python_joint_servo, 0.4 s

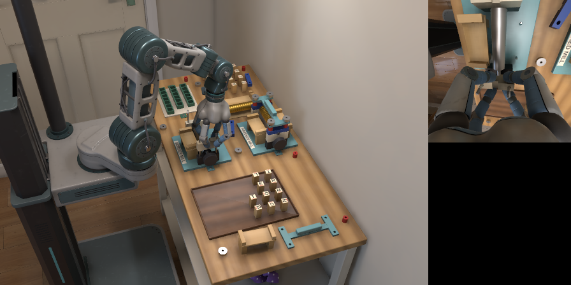R joints 53 -76 5 125 5 59 63, 410 -47 104, -13 -10 -99, 71 -70 -2, 26, tips 0 -23 156, 23 0 156, 0 22 156, -22 0 156. Torso joints 589. Base. Camera 73 -1135 1141, 23 70 -68, 95 -31 0
arm.servo_j([0.920, -1.320, 0.094, 2.173, 0.087, 1.028, 1.107])
arm.gripper.move(0.026)
arm.move_thumb(0.000, -0.023, 0.156)
arm.move_index(0.023, 0.000, 0.156)
arm.move_middle(0.000, 0.022, 0.156)
arm.move_ring(-0.022, 0.000, 0.156)
torso.move(0.589)
base.move(0.000, 0.000, 0.000)

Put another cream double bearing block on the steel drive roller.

arm.servo_j([0.992, -1.396, 0.178, 2.161, 0.075, 0.953, 1.124])
arm.gripper.move(0.031)
arm.move_thumb(0.000, -0.026, 0.156)
arm.move_index(0.026, 0.000, 0.156)
arm.move_middle(0.000, 0.025, 0.156)
arm.move_ring(-0.026, 0.000, 0.156)
